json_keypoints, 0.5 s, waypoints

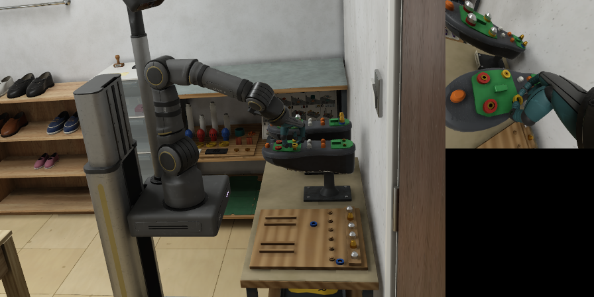R 422 4 180, 2 2 -100, 82 58 2, 7, tips 14 25 90, 15 52 92, 5 38 54. Base. Camera 515 -1448 790, -20 90 -38, 98 17 -11
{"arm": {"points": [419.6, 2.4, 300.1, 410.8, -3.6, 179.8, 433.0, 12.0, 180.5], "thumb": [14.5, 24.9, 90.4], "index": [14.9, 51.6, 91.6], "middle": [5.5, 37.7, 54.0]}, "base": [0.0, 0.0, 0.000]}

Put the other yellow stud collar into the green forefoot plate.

{"arm": {"points": [420.5, 1.3, 299.7, 414.6, -2.7, 179.4, 430.9, 8.8, 179.9], "thumb": [14.7, 28.8, 89.1], "index": [15.4, 47.9, 90.2], "middle": [5.5, 37.7, 53.9]}, "base": [0.1, 0.1, 0.000]}
